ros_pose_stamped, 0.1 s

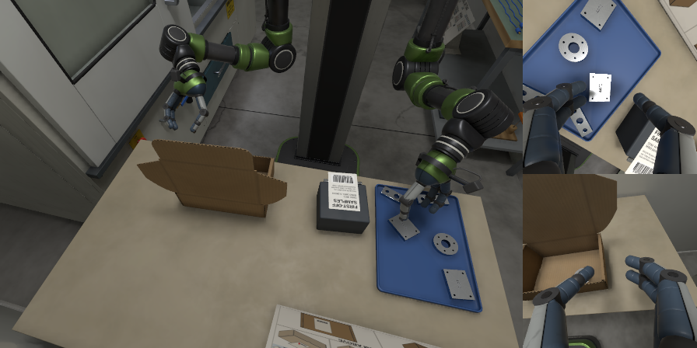R 454 -395 956, 82 0 -57, 0 -100 0, 44, tips 0 -31 145, 12 30 147, -12 30 147. L 552 232 902, 36 3 -93, 60 -78 20, 67, tips 0 43 145, 12 -41 147, -12 -42 147. Base. Camera 916 -29 1472, -55 -18 -82, -25 97 -4
right_pose: {position: {x: 0.4539, y: -0.3947, z: 0.9564}, orientation: {x: 0.887, y: -0.001, z: 0.462, w: 0.000}}
right_gripper: {position: 0.0438}
right_thumb: {thumb_x: 0.0000, thumb_y: -0.0310, thumb_z: 0.1454}
right_index: {index_x: 0.0115, index_y: 0.0297, index_z: 0.1468}
right_middle: {middle_x: -0.0115, middle_y: 0.0300, middle_z: 0.1465}
left_pose: {position: {x: 0.5516, y: 0.2317, z: 0.9021}, orientation: {x: 0.925, y: 0.331, z: 0.179, w: 0.046}}
left_gripper: {position: 0.0670}
left_thumb: {thumb_x: 0.0000, thumb_y: 0.0427, thumb_z: 0.1453}
left_index: {index_x: 0.0115, index_y: -0.0413, index_z: 0.1468}
left_middle: {middle_x: -0.0115, middle_y: -0.0416, middle_z: 0.1468}
base: {forward: 0.0000, left: 0.0000, turn_left: 0.000}

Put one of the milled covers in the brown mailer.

right_pose: {position: {x: 0.4540, y: -0.3949, z: 0.9563}, orientation: {x: 0.887, y: -0.001, z: 0.461, w: 0.001}}
right_gripper: {position: 0.0442}
right_thumb: {thumb_x: 0.0000, thumb_y: -0.0310, thumb_z: 0.1449}
right_index: {index_x: 0.0115, index_y: 0.0301, index_z: 0.1469}
right_middle: {middle_x: -0.0115, middle_y: 0.0300, middle_z: 0.1471}
left_pose: {position: {x: 0.5517, y: 0.2367, z: 0.8945}, orientation: {x: 0.925, y: 0.334, z: 0.175, w: 0.041}}
left_thumb: {thumb_x: 0.0000, thumb_y: 0.0424, thumb_z: 0.1453}
left_index: {index_x: 0.0115, index_y: -0.0416, index_z: 0.1468}
left_middle: {middle_x: -0.0115, middle_y: -0.0419, middle_z: 0.1468}
base: {forward: -0.0001, left: -0.0002, turn_left: 0.000}
